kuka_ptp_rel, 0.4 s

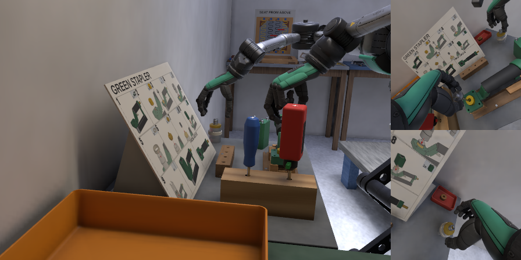R joints 103 60 -100 106 -126 72 -103, 579 -277 898, 0 0 -100, 92 -39 0, 63, tips 15 7 125, 21 86 125, 4 86 125, -13 86 122, -28 89 109. L joints -44 141 58 124 72 -54 75, 473 50 963, 0 0 -100, -96 29 0, 23, tips 15 -24 124, 24 -60 126, 6 -62 125, -11 -43 56, -22 -42 51. Torso joints 213. Base. Camera 805 917 1186, -13 -95 -27, -99 13 2

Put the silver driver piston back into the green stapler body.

R: GRIP(63.2)
L: PTP_REL {A1 -1.26, A2 0.54, A3 -1.00, A4 -0.03, A5 -2.41, A6 0.80, A7 1.62}
L: GRIP(7.7)
L: SET_thumb({thumb_x -0.6, thumb_y 2.5, thumb_z 0.1})
L: SET_index({index_x 0.1, index_y -1.5, index_z -0.4})
L: SET_middle({middle_x 0.1, middle_y -1.0, middle_z 0.0})
